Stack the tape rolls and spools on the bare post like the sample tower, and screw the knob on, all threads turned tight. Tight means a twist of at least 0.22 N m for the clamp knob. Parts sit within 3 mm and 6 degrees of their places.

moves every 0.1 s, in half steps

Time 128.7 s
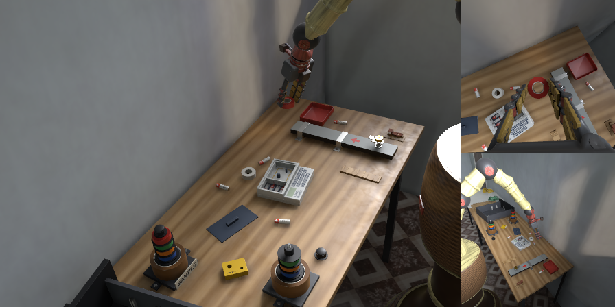C537 R525711595479593530583500556049e598571534

R490496383499484498500
R490498383497484500500
R489498385498484501500
R490498383498482501500
R490498383498482501500
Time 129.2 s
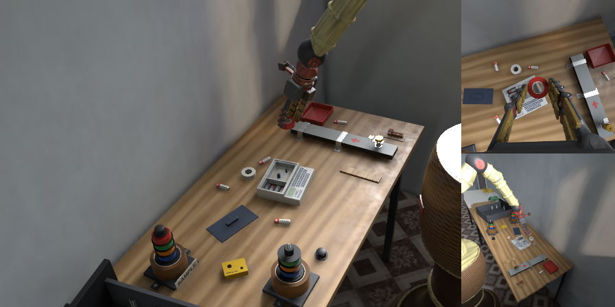C537 R523711565475593527573500568049e599565519

R490498383497482500500
R490498383499480498500
R490498383499480498500
R492500385498480501500
R490500386498478501500
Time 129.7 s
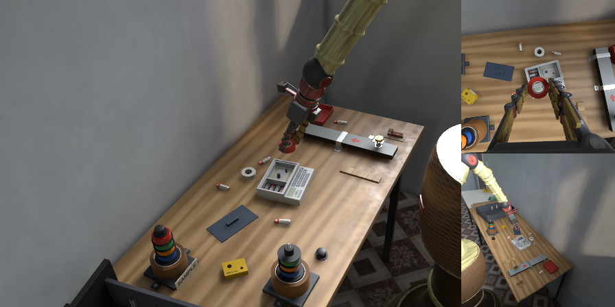C537 R520711534471593523560499580049e601562505

R490500386497478500500
R492498385497478500500
R492500385497478500500
R490500386498476501500
R490500386498476501500
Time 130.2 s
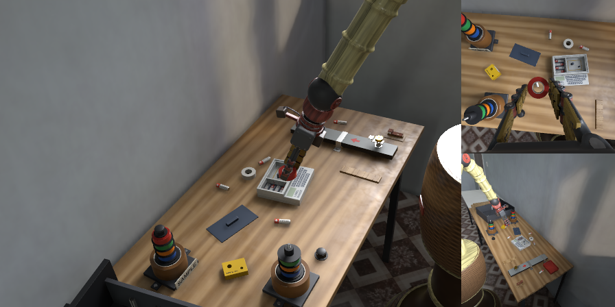C537 R517711503467593516542499591049e601561493

R490498386497478500500
R491498388497478500500
R491500388497478500500
R493500387497478500500
R491500388498478501500
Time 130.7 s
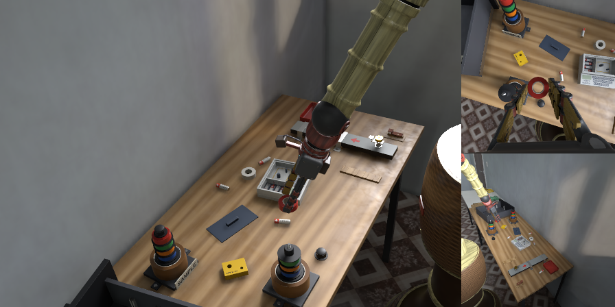C537 R514711472465593509523499597049e600562481

R490502389498480501500
R492510395497482500500
R493518409497484500500
R496528440497488500500
R499532470498492501500
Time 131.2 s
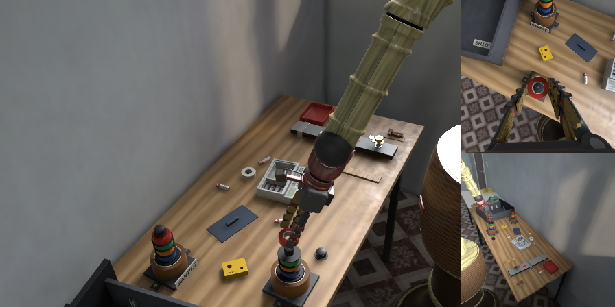C537 R512716449465593504510499600049e596566470

R501526492
R502514499
R503504500
hold
hold
